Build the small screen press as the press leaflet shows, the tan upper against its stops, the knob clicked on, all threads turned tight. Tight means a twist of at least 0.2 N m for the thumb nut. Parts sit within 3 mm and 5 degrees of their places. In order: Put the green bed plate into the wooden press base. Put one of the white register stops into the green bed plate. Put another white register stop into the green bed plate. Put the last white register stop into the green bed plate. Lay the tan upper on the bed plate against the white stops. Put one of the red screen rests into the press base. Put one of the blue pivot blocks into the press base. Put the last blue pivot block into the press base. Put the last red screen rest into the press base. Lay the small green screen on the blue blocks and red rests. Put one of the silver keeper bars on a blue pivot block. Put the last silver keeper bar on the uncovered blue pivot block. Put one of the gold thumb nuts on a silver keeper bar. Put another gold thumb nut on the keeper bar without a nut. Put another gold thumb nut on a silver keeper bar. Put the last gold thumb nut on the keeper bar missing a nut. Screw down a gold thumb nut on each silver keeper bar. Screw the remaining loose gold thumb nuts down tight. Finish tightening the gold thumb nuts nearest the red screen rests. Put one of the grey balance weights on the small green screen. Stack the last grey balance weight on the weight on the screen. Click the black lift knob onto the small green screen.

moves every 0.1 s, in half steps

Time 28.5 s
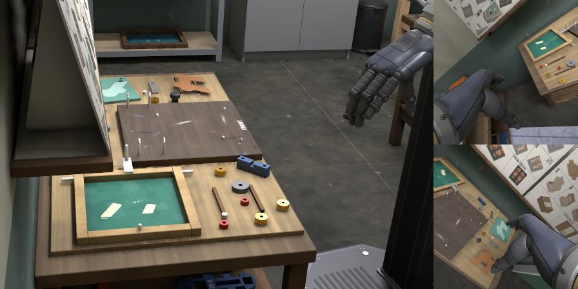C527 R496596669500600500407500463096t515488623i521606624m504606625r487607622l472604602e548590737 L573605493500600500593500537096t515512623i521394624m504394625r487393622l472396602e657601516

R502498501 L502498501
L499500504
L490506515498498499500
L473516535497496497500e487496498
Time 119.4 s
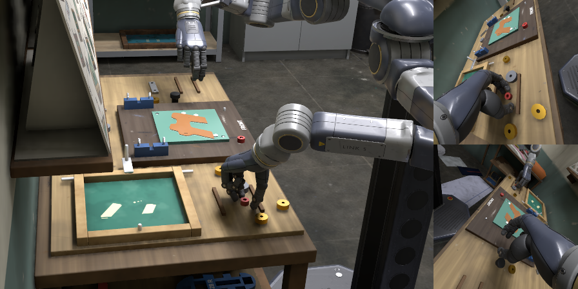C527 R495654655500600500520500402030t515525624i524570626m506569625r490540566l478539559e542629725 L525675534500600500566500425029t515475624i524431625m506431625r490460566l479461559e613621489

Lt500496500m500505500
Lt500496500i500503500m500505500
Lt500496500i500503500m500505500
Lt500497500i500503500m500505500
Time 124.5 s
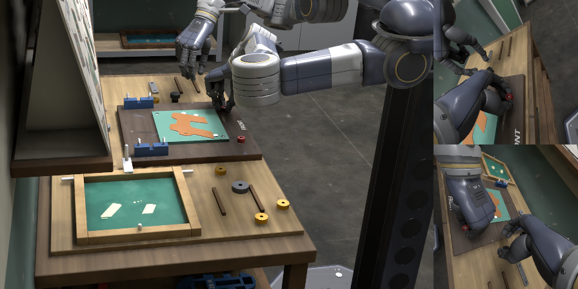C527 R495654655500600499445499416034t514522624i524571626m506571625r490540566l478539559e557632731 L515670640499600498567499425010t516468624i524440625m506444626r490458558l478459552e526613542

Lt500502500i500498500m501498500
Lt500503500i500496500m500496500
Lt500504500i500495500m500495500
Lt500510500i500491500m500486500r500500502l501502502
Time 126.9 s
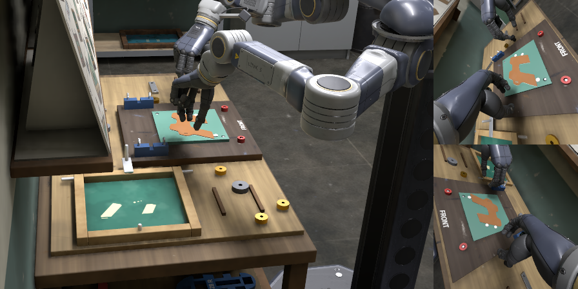C527 R494654641500600500436500423035t514522624i524571626m506571625r490540566l478539559e547630728 L493656582484598491549500413034t516478624i524429625m507428626r490459566l479461560e554607500

R497498374500526500500 L457500373495514510500e565520458
R496498372500526500500 L457500373495514510500e556524469
R496498372501526502500 L457500375495514510500
R499500373501528502500 L456500375495514512500
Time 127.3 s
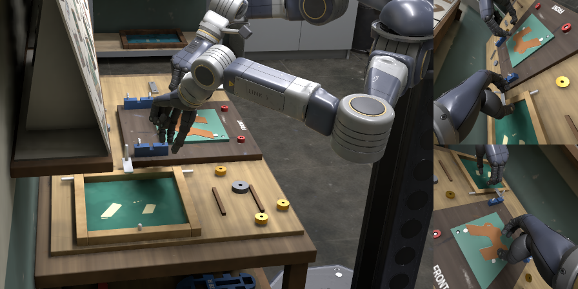C527 R493654613500600501423501437035t514522624i524571626m506571625r490540566l478539559e520624709 L483656554476596490540500408034t516478624i524429625m507428626r490459566l479461560e567613493

R499500373498528501500 L456498375495514512500e521524494
R497500374498526501500 L456500375495514510500e506516500
R497500374500526500500 L456502375495514510500e495510504
R497500374500526500500 L456506377495514512500e484510509
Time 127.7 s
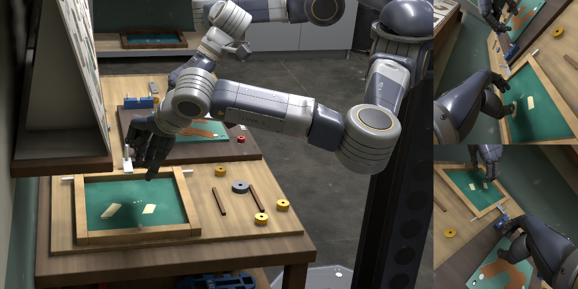C527 R492655584501600501411501454035t514522624i524571626m506571625r490540566l478539559e504620677 L473657525467594490530500405034t516478624i524429625m507428626r490459566l479461560e570617492

R499502373498526501500 L458516385495514512500e471510515
R497506376499526502500 L463528394496512509500e462512521
R499524388501524502500 L471534413496510507500e459506522
R499538402498520501500 L477534434495508506500
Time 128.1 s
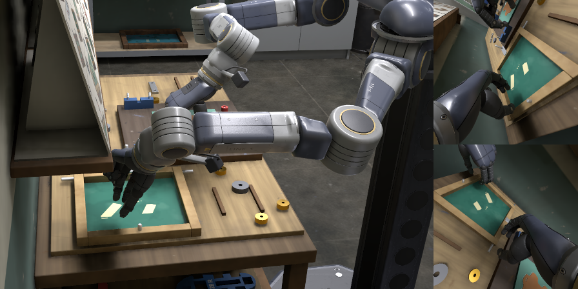C527 R491658558500600501404501472035t514522624i524572626m506571625r490540566l478539559e504617646 L465663504461592492522501402034t516478624i524429625m507428626r490459566l479461560e563619496

R499546425498514501500 L485526456497504505500
R500546448498510501500 L491514478
R499534469498508501500 L497504490
R499522484 L500500500498500501500
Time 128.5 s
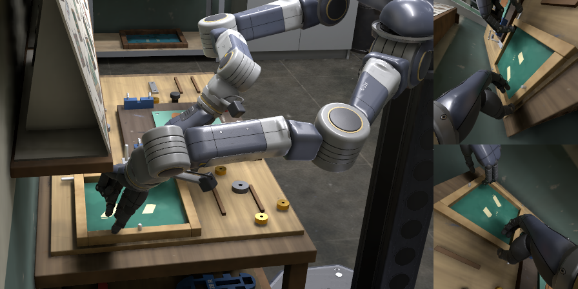C527 R491667547501600500402501479035t514522624i524572626m506571625r490540566l478539559e510620632 L463666498459591492520501402034t516478624i524429625m507428626r490459566l479461560e559620499

R500510494
L503498503498500501500
hold
hold
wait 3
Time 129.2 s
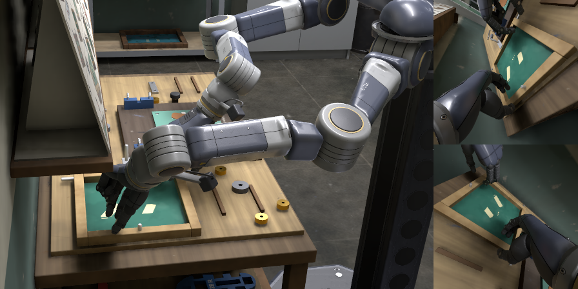C527 R491667546500600500402501479035t514522624i524572626m506571625r490540566l478539559e510620631 L463666498459591491520500402034t516478624i524429625m507428626r490459566l479461560e559620499

L502496506
R501498504
Re498492501
hold
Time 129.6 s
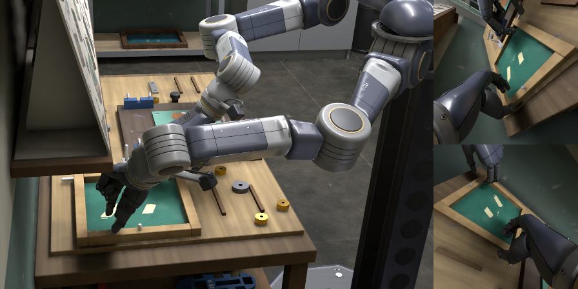C527 R491667546501600500402501479035t514522624i524572626m506571625r490540566l478539559e510620631 L463666499459591491520500402034t516478624i524429625m507428626r490459566l479461560e559620498

hold
R501514504501502502500 L502508501
R501528504 L504520499
R501530504 L504524501
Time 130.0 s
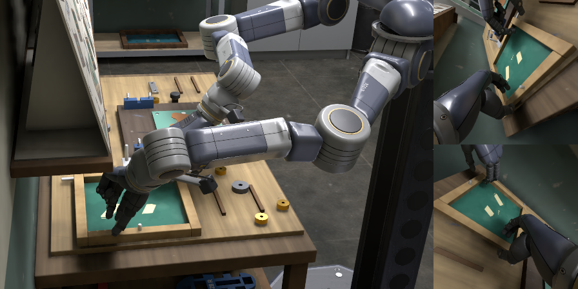C527 R491671547500600500402500480035t514522624i524572626m506571625r490540566l478539559e510621631 L463669498459591491520500402034t516478624i524429625m507428626r490459566l479461560e559621499

R501522502 L502522501
R502512501 L501518504
L501512504
R503500503 L502506501
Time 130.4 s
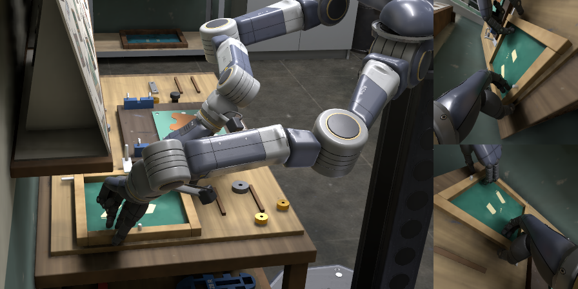C527 R491674546500600500402500480035t514522624i524572626m506571625r490540566l478539559e511623631 L463673498459591491520500402034t516478624i524429625m507428626r490459566l479461560e559623500

hold
hold
Rt501504500i500495500m500496500 Lt499496500i500503501m500505500
Rt501505500i500494500m500495500 Lt499495500m500506500
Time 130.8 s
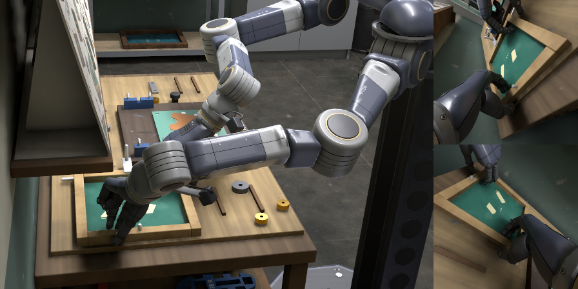C527 R491674547500600500402500480031t515524624i524570626m506569625r490540566l478539559e511623631 L463673498459591492520500402030t515476624i524430626m507431626r490459566l479461560e558623500

Rt500505500i500494500m500495500 Li500505500m500506500
Rt500504500i500494500m500495500 Lt500496500i500507500m500506500
Rt500504500i500494500m500495500 Lt500496500i500507500m500506500
Rt500504500i500493499m500495500 Lt500496500i500507500m500506500
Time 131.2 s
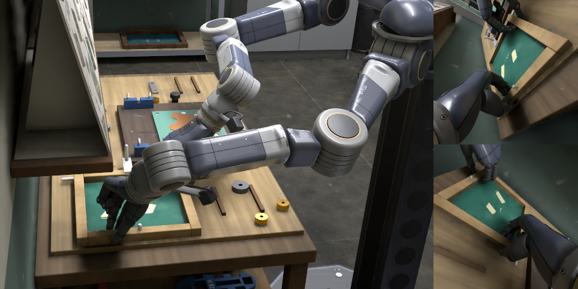C527 R491674547499600500402500480019t515529624i524564626m506564626r490540566l478539559e511623631 L463673499458591492520500402019t515471624i524435626m507438626r490459566l479461560e558623500

Rt500504500i500493499m500497500 Lt500496500i500508499m500506499
Rt500504500i500498499m500500499 Lt500501500i500508499m500501499
Rt501508498i499494498m500495498r500500499l501500499 Lt500495499i500504499m499504498
Rt502518494i498490497m499490496r500500497l501501498 Lt501484495i499507497m499508496r500500498l500500498
Rt502525490i497485495m499486494l501501497 Lt503474491i498512496m499513495r500500497
